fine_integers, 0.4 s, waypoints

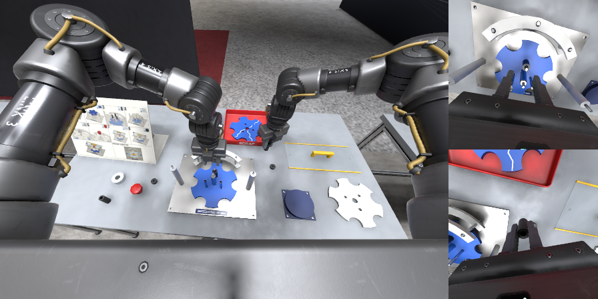R 530 -194 110, 1 0 -100, 35 -94 0, 19. L 419 48 144, 1 0 -100, -9 -100 0, 40. Base. Head 0 54. Camera 123 -2 641, 58 0 -81, 0 -100 0
52979,-19443,10976,30912,5520,79,1935,41948,4754,14428,31376,-1385,108,3966,0,0,0,-10,9481

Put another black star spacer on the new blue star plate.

45676,-10423,14987,30898,5533,-25,43,42366,15670,19196,31243,-2924,64,3967,1,3,-2,-11,9481
